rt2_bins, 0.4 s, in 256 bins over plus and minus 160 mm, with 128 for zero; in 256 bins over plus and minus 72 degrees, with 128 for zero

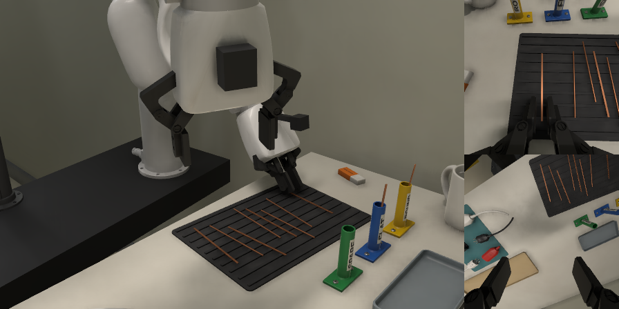R 530 -25 243, -1 7 -100, 56 83 5, 89. L 425 302 32, 61 -12 -78, -20 -98 0, 16. Camera 825 -405 445, -55 73 -41, 80 60 0

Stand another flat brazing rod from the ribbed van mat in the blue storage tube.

0 128 128 128 128 128 128 0 128 128 128 128 128 128 255
